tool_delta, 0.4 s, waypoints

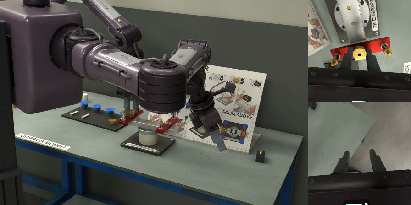R 199 531 1128, 42 91 8, 18 0 -98, 44. L -65 596 1515, 0 100 0, -70 0 -71, 28. Base. Camera 714, 1 35 94, 100 -3 0

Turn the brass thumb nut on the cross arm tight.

R500499500500500500500 L500500500500500502511 B500501500
